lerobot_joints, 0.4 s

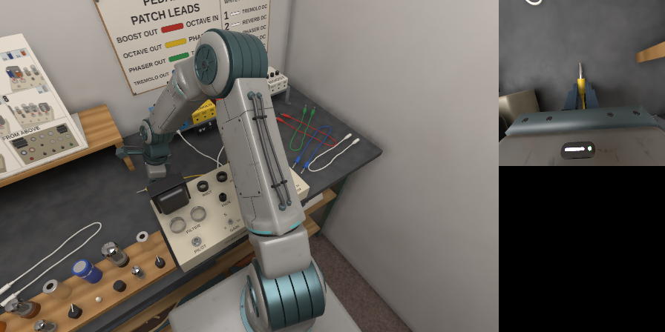R joints 15 42 31 107 -1 31 -75, 555 154 15, 3 34 -94, 100 -9 0, 12. Torso joints 518. Base. Head -30 50. Camera -10 111 666, 56 -32 -76, -50 -87 0
{"j1.pos": 14.6, "j2.pos": 41.6, "j3.pos": 31.1, "j4.pos": 107.2, "j5.pos": -1.1, "j6.pos": 30.6, "j7.pos": -75.0, "grip.pos": 11, "t1.pos": 518.0, "forward.pos": 0.0, "left.pos": 0.0, "turn_left.pos": 0.0, "pan.pos": -29.9, "tilt.pos": 49.6}

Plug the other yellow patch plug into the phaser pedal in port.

{"j1.pos": 17.4, "j2.pos": 38.8, "j3.pos": 32.5, "j4.pos": 107.3, "j5.pos": 0.0, "j6.pos": 33.5, "j7.pos": -75.6, "grip.pos": 0, "t1.pos": 518.0, "forward.pos": 0.1, "left.pos": 0.0, "turn_left.pos": 0.0, "pan.pos": -29.9, "tilt.pos": 49.6}
